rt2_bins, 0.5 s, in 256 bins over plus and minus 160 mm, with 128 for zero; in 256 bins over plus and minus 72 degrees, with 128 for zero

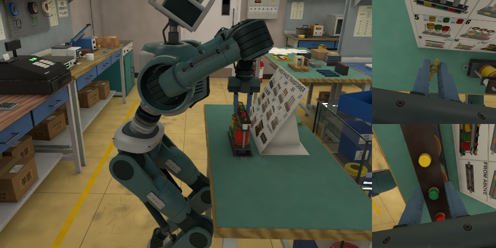R 292 -28 139, 0 0 -100, 99 15 0, 35. L 323 232 204, 14 0 -99, 0 -100 0, 14. Base. Camera 279 -1149 525, -16 91 -37, 98 17 0

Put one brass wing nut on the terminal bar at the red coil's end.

0 131 123 146 129 128 128 138 127 94 127 128 128 132 237 128 128 128
